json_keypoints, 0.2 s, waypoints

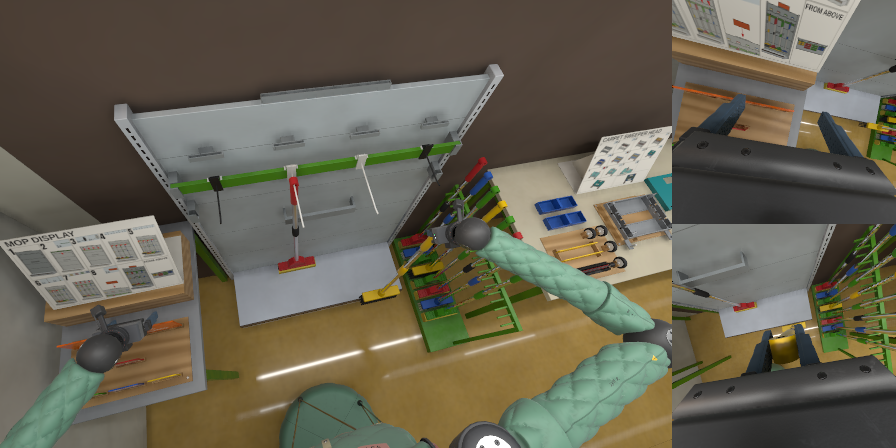R 632 -455 379, 42 -2 -91, -5 -100 0, 30. L 622 503 291, 51 -2 -86, -5 -100 0, 102. Base. Camera 339 67 1355, 37 -20 -91, -28 -95 9
{"right": {"points": [581.7, -452.7, 487.7, 633.2, -430.5, 378.7, 630.8, -480.2, 378.8]}, "left": {"points": [561.7, 505.1, 394.7, 619.5, 441.7, 291.0, 625.2, 563.5, 291.5]}, "base": [0.0, 0.0, 0.000]}

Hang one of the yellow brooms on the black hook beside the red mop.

{"right": {"points": [595.3, -392.8, 490.8, 646.9, -371.9, 382.0, 644.7, -417.4, 381.8]}, "left": {"points": [561.4, 505.3, 394.3, 619.3, 441.6, 290.7, 625.1, 563.9, 291.1]}, "base": [0.1, 0.0, 0.000]}
